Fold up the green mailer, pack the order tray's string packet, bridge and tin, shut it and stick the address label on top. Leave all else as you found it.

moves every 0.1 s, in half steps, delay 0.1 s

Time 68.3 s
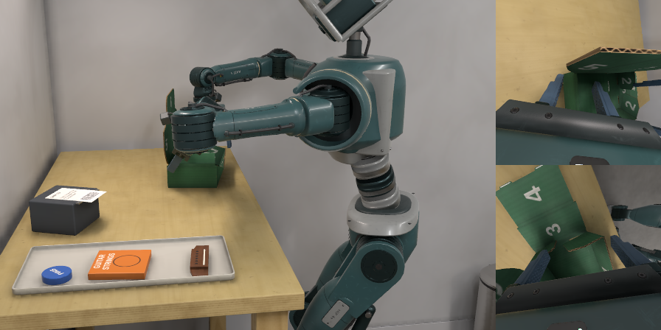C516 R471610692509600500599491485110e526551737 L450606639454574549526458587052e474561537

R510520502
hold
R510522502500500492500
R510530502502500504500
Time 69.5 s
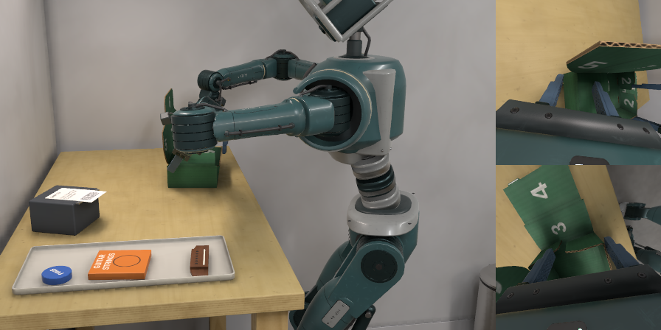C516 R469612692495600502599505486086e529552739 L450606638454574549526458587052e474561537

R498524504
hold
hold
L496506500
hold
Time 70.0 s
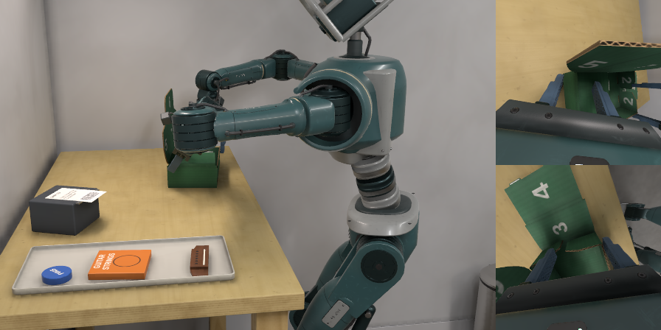C516 R468612692496600502599504486084e528552739 L450606638454574549526458587052e474561537

R500522502498502492503 L498506500498498498497
R502520502 L502510506492492500500
R502518502 L508514512486486504497
R502514502 L508516516482486504500
R502512502 L506518514482488506500
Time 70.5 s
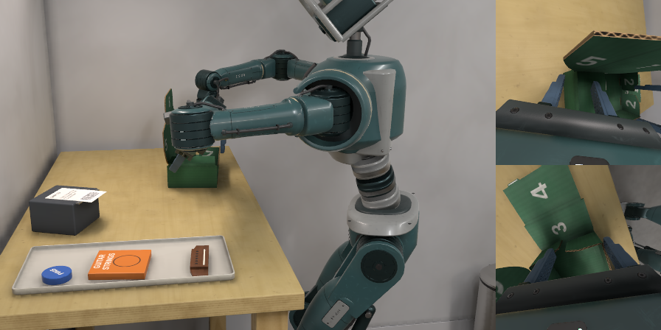C516 R468612692497600502599504486086e528552739 L451607639450575543521463590048e472561542

R502512502500500492500 L502522508478486508500
L502526500474482510500
L502530500472482512500
L502532502474482514496
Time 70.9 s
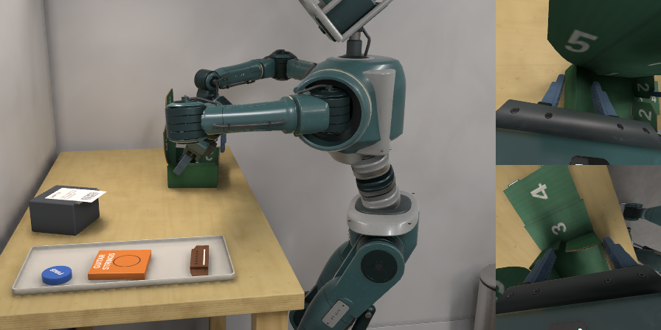C516 R468612692498600502599502486087e528552738 L452611641442578525512479597048e468560556

L502534502476480514500
L502532500478482512496
L502518496486488508500
L500504492494494506487
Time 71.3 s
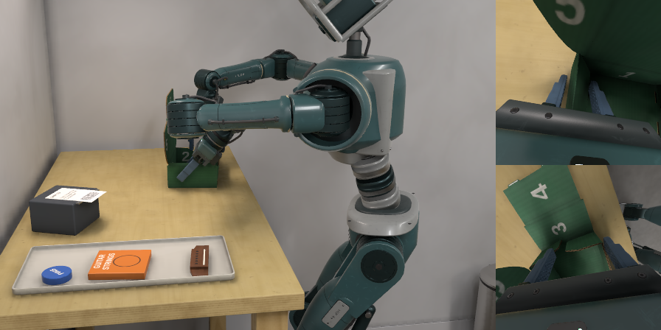C516 R468612692498600502599502486087e528552738 L453618642433574502500497600040e467562571

L500496490
L500494486498500500482
L498492490
L498494496500500500490
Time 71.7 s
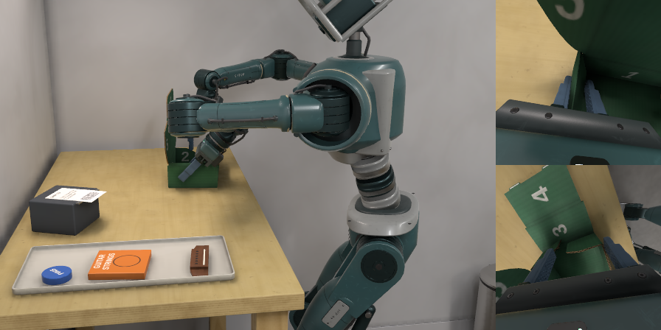C516 R468612692498600502599502486087e528552738 L454617640431572498497500600021e467562572

L498496498500500500491
L498500500
hold
hold
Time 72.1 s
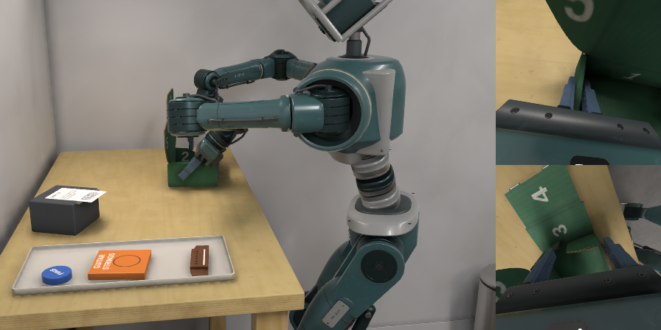C516 R468612692498600502599502486087e527552738 L454616639431572498497500600013e467562572

L498500502500500500495
hold
hold
hold
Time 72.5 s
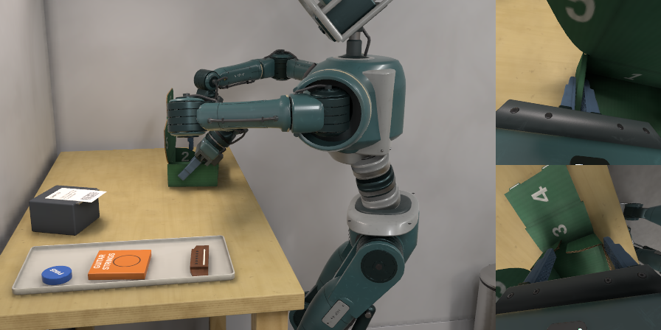C516 R468612692498600502599502485087e527552738 L453616639431572497496500600011e467562572

L498502504500502500497
L498502504500502500497
hold
L500500506
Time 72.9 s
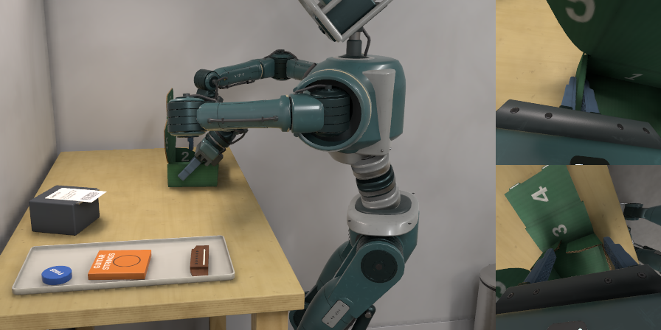C516 R468612692498600502599502486087e527552738 L453616639431572497496501600009e467562572

hold
hold
hold
hold
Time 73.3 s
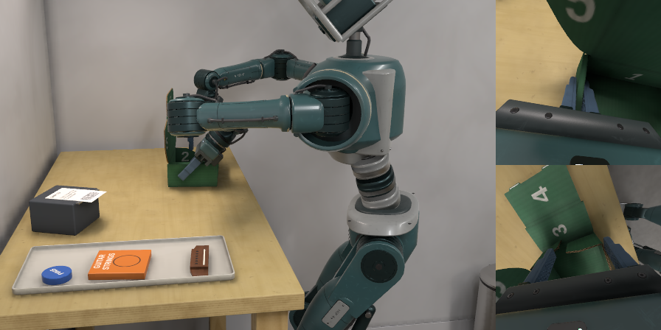C516 R468612692498600502599502485087e527552738 L453616639431572496496501600009e467562572

hold
hold
L500502506
L500512506
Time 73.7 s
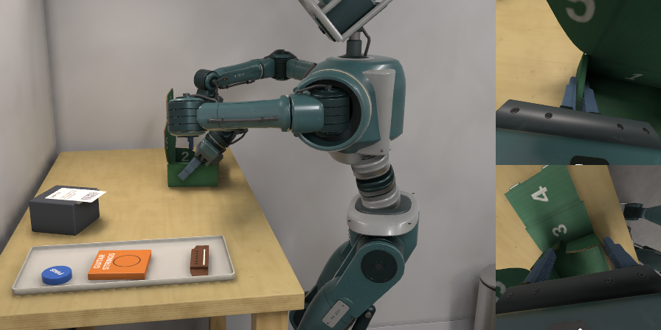C516 R468612692498600502599502486087e527552738 L453616639431572496496501600009e467562572

L500524506
L500530506
R502514502 L500538504
L500542504
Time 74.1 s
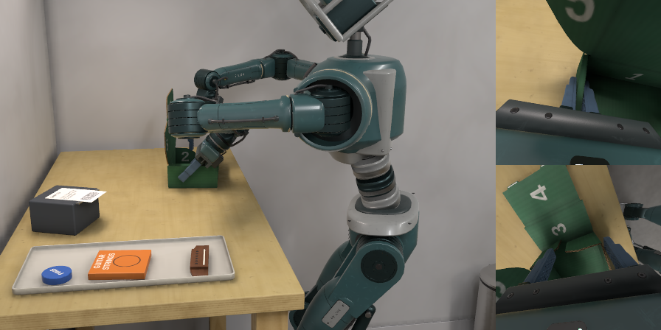C516 R468612692498600502599503486087e527552738 L453618639430571497496500600009e467563572

L500542504
L500542504
hold
hold
